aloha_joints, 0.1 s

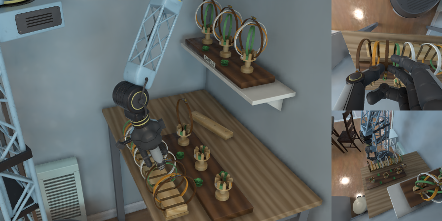R joints 38 79 -28 123 -44 -50 -70, 281 -415 179, 27 -12 -96, 39 92 0, 5, tips 0 -17 176, 30 18 178, 0 11 177, -30 -25 119. Torso joints 945. Base. Camera -367 -1114 949, 60 61 -51, 71 -70 0
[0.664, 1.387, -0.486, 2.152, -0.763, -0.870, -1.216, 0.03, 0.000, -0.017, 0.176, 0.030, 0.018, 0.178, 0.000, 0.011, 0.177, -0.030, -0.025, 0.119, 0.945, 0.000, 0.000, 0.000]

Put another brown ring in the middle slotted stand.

[0.660, 1.347, -0.498, 2.184, -0.787, -0.866, -1.209, 0.00, 0.000, -0.012, 0.174, 0.030, 0.018, 0.179, 0.000, 0.003, 0.174, -0.030, -0.025, 0.119, 0.945, 0.000, 0.000, 0.000]
